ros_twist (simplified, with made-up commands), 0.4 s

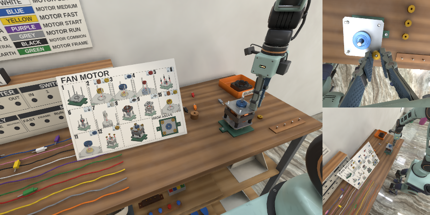R 376 -225 130, 0 0 -100, 35 -94 0, 18. Base. Camera 16 244 489, 77 -24 -59, -33 -94 -6

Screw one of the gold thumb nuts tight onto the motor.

twist: {linear: {x: 0.000, y: 0.003, z: 0.000}, angular: {x: 0.00, y: 0.00, z: 0.00}}
gripper: {position: 0.028}
cmd_vel: {linear: {x: 0.000, y: 0.000}, angular: {z: 0.000}}
